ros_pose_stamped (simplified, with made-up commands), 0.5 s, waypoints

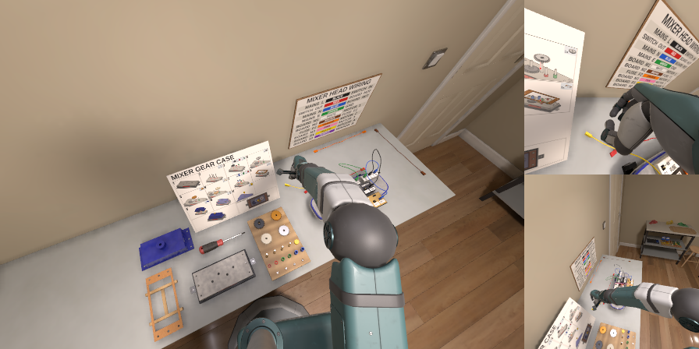R 141 700 172, -20 12 -97, 43 90 2, 1, tips 18 35 106, 18 59 107, 6 43 75. Base. Head 82 58. Camera -50 242 930, 7 52 -85, 99 -14 0
pose: {position: {x: 0.1406, y: 0.7002, z: 0.1715}, orientation: {x: -0.216, y: -0.969, z: -0.035, w: 0.111}}
gripper: {position: 0.0012}
thumb: {thumb_x: 0.0175, thumb_y: 0.0353, thumb_z: 0.1060}
index: {index_x: 0.0184, index_y: 0.0594, index_z: 0.1073}
middle: {middle_x: 0.0061, middle_y: 0.0435, middle_z: 0.0745}
base: {forward: 0.0000, left: 0.0000, turn_left: 0.000}
head: {pan: 1.432, tilt: 1.014}

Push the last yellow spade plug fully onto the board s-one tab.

pose: {position: {x: 0.1695, y: 0.7223, z: 0.0388}, orientation: {x: -0.256, y: -0.958, z: -0.033, w: 0.126}}
gripper: {position: 0.0016}
thumb: {thumb_x: 0.0174, thumb_y: 0.0349, thumb_z: 0.1062}
index: {index_x: 0.0183, index_y: 0.0597, index_z: 0.1074}
middle: {middle_x: 0.0063, middle_y: 0.0437, middle_z: 0.0745}
